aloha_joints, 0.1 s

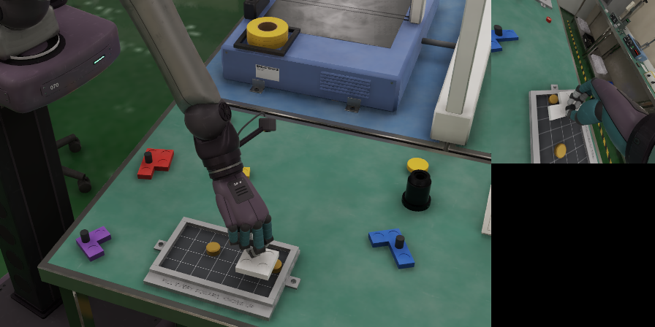R joints 3 52 2 98 74 -15 -57, 618 -34 77, -2 1 -100, 92 -39 -3, 7, tips 15 37 125, 23 59 123, 4 59 122, -10 40 66, -21 39 60. Torso joints 761. Base. Camera 1142 -744 980, -46 62 -63, 81 59 -2
[0.045, 0.910, 0.041, 1.710, 1.296, -0.254, -0.994, 0.08, 0.015, 0.037, 0.125, 0.023, 0.059, 0.123, 0.004, 0.059, 0.122, -0.010, 0.040, 0.066, -0.021, 0.039, 0.060, 0.761, 0.000, 0.000, 0.000]

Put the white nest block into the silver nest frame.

[0.048, 0.948, 0.026, 1.671, 1.327, -0.255, -1.002, 0.00, 0.015, 0.050, 0.121, 0.022, 0.054, 0.121, 0.004, 0.053, 0.118, -0.010, 0.040, 0.066, -0.021, 0.039, 0.060, 0.761, 0.000, 0.000, 0.000]
